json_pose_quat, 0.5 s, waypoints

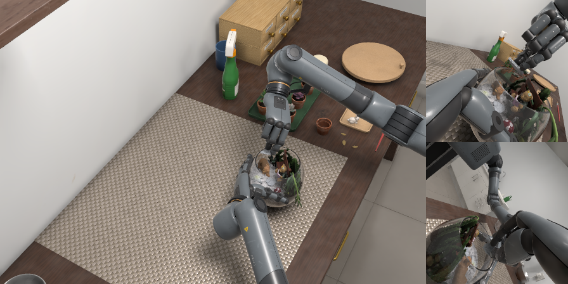R 631 -173 176, 9 50 -86, -56 74 37, 0, tips 15 39 123, 24 58 125, 6 45 63, -14 43 56. L 609 -134 83, -46 -78 -43, -86 51 0, 96, tips 23 31 113, 33 -138 103, 6 -143 112, -21 -135 107. Camera 252 740 1206, 36 -59 -72, -86 -50 -2
{"right": {"position": [0.631, -0.173, 0.176], "rotation": [0.117, -0.272, 0.926, 0.234], "gripper": 0.000, "thumb": [0.015, 0.039, 0.123], "index": [0.024, 0.058, 0.125], "middle": [0.006, 0.045, 0.063], "ring": [-0.014, 0.043, 0.056]}, "left": {"position": [0.609, -0.134, 0.083], "rotation": [0.464, 0.417, -0.735, 0.266], "gripper": 0.096, "thumb": [0.023, 0.031, 0.113], "index": [0.033, -0.138, 0.103], "middle": [0.006, -0.143, 0.112], "ring": [-0.021, -0.135, 0.107]}}

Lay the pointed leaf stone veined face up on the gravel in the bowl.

{"right": {"position": [0.626, -0.152, 0.145], "rotation": [0.069, -0.250, 0.934, 0.247], "thumb": [0.018, 0.054, 0.119], "index": [0.023, 0.044, 0.119], "ring": [-0.013, 0.043, 0.056]}, "left": {"position": [0.607, -0.136, 0.082], "rotation": [0.465, 0.417, -0.735, 0.264], "thumb": [0.024, 0.031, 0.113], "index": [0.033, -0.137, 0.103]}}
